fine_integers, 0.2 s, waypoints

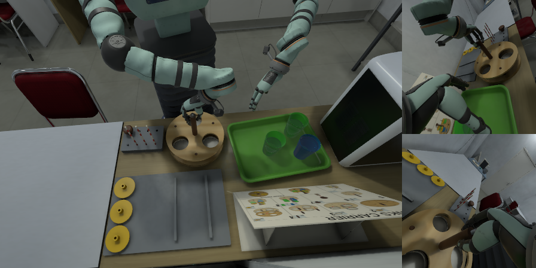R 405 -55 175, 0 0 -100, -45 -89 0, 19, tips 13 23 105, 20 55 105, 5 56 105. L 433 198 203, 0 0 -100, -49 87 0, 81, tips 13 10 103, 18 -89 104, 3 -89 105. Base. Camera 829 -149 756, -51 14 -85, 33 94 -4
40512,-5511,17531,30510,-7332,-30,1939,1270,2325,10479,2041,5495,10543,550,5551,10490,43260,19792,20322,8011,-30351,-34,8060,1271,1031,10332,1779,-8901,10427,344,-8949,10526,0,0,0

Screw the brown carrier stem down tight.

40496,-5490,17388,29657,-10219,-45,174,1370,3525,10079,1941,4995,10343,550,5151,10290,43284,19768,20318,8015,-30354,-59,8060,1269,1025,10334,1785,-8896,10429,346,-8945,10527,-1,-20,4
